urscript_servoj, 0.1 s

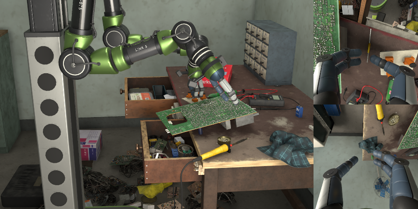R joints 7 -17 128 -31 -69 -94, 475 -299 225, 56 11 -82, -18 98 1, 36, tips 0 -27 146, 12 26 147, -12 26 147. L joints -7 -2 92 -30 -100 -73, 436 208 51, 3 -15 -99, -21 96 -15, 17, tips 0 17 129, 12 -17 131, -12 -17 131. Torso joints 714. Base. Camera 198 -1480 637, 4 94 -34, 100 -4 -1
servoj([0.1276, -0.3050, 2.2267, -0.5353, -1.2054, -1.6423]) # right
rq_move(183) # right
set_thumb([0.000, -0.027, 0.146]) # right
set_index([0.012, 0.026, 0.147]) # right
set_middle([-0.012, 0.026, 0.147]) # right
servoj([-0.1296, -0.0379, 1.6104, -0.5160, -1.7497, -1.2699]) # left
rq_move(221) # left
set_thumb([0.000, 0.017, 0.129]) # left
set_index([0.012, -0.017, 0.131]) # left
set_middle([-0.012, -0.017, 0.131]) # left
set_torso([0.714])
set_base([0.000, 0.000, 0.0000])

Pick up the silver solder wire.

servoj([0.1277, -0.3054, 2.2262, -0.5353, -1.2040, -1.6415]) # right
rq_move(182) # right
servoj([-0.1280, -0.0200, 1.5066, -0.5077, -1.6820, -1.2153]) # left
rq_move(220) # left
set_thumb([0.000, 0.018, 0.129]) # left
set_base([0.000, 0.000, 0.0001])
